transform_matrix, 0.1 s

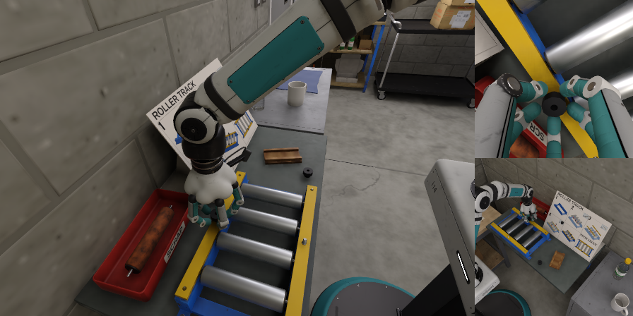R 608 122 81, 0 0 -100, -12 99 0, 34, tips 0 -25 146, 24 -7 147, 15 20 147, -15 20 147, -24 -8 146. Base. Camera 425 426 527, 29 -72 -63, -94 -34 -5
matrix: -0.992 -0.125 -0.003 0.608 -0.125 0.992 0.000 0.122 0.003 0.000 -1.000 0.081; gripper: 0.034; thumb: 0.000 -0.025 0.146; index: 0.024 -0.007 0.147; middle: 0.015 0.020 0.147; ring: -0.015 0.020 0.147; little: -0.024 -0.008 0.146
base: 0.000 0.000 0.000

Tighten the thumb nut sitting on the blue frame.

matrix: -0.832 -0.555 -0.001 0.608 -0.555 0.832 0.000 0.123 0.000 0.001 -1.000 0.081; ring: -0.014 0.020 0.147
